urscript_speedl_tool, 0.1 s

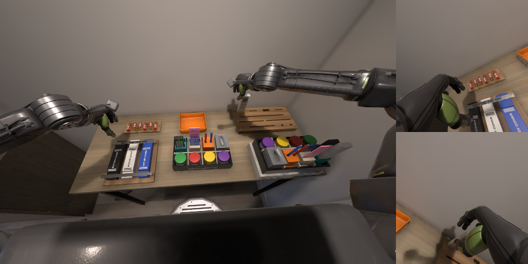R 187 411 494, 0 98 19, -8 -19 98, 29, tips 14 25 124, 24 69 126, 6 69 125, -10 40 66, -22 39 60. L -335 419 309, 0 100 0, 31 0 -95, 57, tips 15 -10 124, 24 -83 126, 7 -83 125, -10 -41 66, -22 -39 60. Base. Head -3 56. Camera 620, 0 83 56, 100 0 0

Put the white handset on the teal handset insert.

speedl(in_tool([-0.183, 0.116, 0.040, -0.07, 0.05, 0.00]), a=5) # right
rq_move(178) # right
set_thumb([0.000, 0.000, 0.000]) # right
set_index([0.000, 0.000, 0.000]) # right
set_middle([0.000, 0.000, 0.000]) # right
set_ring([0.000, 0.000, 0.000]) # right
set_little([0.000, 0.000, 0.000]) # right
speedl(in_tool([0.000, 0.000, 0.000, 0.00, 0.00, 0.00]), a=5) # left
rq_move(103) # left
set_thumb([0.000, 0.000, 0.000]) # left
set_index([0.000, 0.000, 0.000]) # left
set_middle([0.000, 0.000, 0.000]) # left
set_ring([0.000, 0.000, 0.000]) # left
set_little([0.000, 0.000, 0.000]) # left
set_base([0.000, 0.000, 0.00])
set_head([0.00, 0.00])
